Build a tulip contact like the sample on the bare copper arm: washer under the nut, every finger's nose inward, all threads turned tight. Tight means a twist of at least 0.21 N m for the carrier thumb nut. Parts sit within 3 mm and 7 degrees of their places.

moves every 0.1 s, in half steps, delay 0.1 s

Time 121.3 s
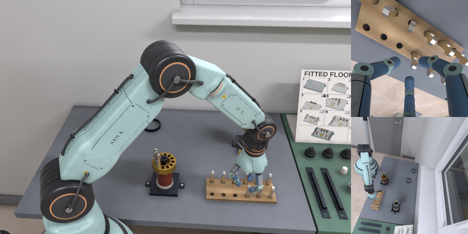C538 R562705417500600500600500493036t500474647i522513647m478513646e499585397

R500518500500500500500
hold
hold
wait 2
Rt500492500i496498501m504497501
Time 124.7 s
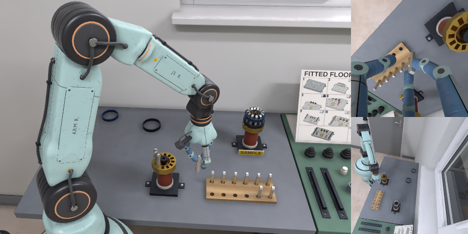C538 R517675421503600499453502588025t500466647i513505649m487505649e455559387

R426466505497396503500
R422464507497398500500
R425472507497412500500
R430486507499426501500
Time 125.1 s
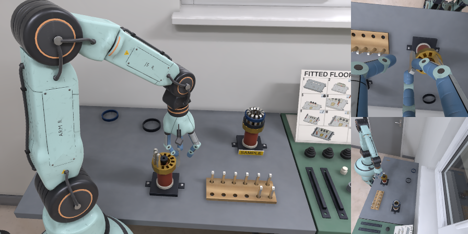C538 R503668422503600499409504541025t500466647i513505649m487505649e445556382

R446508509499450501500
R464526508499472501500
R483534508499486501500
R493530507
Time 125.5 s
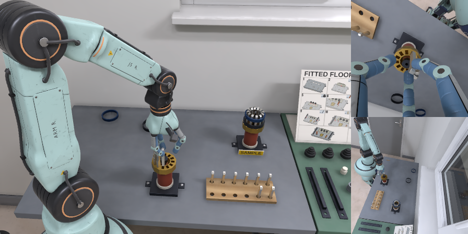C538 R493672424503600499400503508025t500466647i513505649m487505649e440556378

R498518504
hold
hold
hold
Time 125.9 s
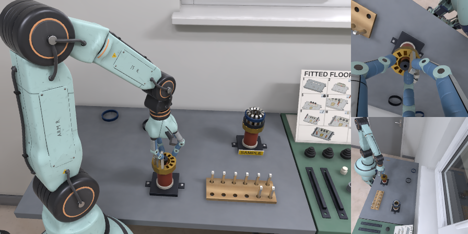C538 R492674424503600499400503508025t500466647i513505649m487505649e441556380

R500500503501500501500
R500502506506502503500
R503504506508502503500
R501506504
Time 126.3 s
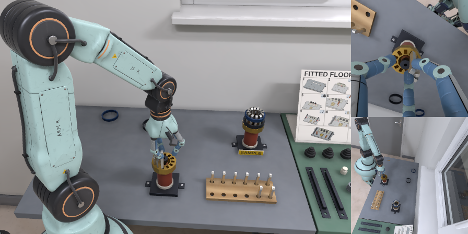C538 R492674425502600501400501509025t500466647i513505649m487505649e441556380

R501506501
R500506500
R500506500
R500508500
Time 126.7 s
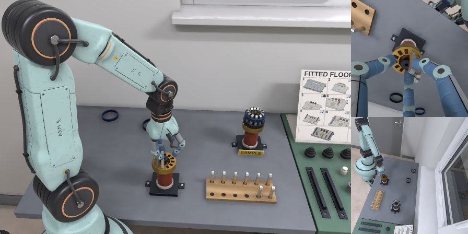C538 R492676426501600503400501509025t500466647i513505649m487505649e442556381

R500510500
R500510500
R500510500
R500510500
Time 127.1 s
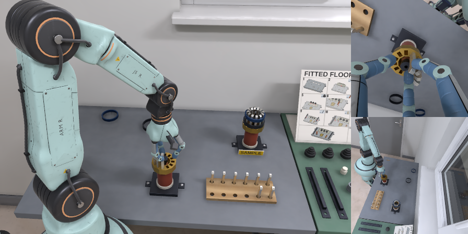C538 R492678426501600503400501509025t500466647i513505649m487505649e444556382

R500510500
hold
hold
Ri493499497m507499497
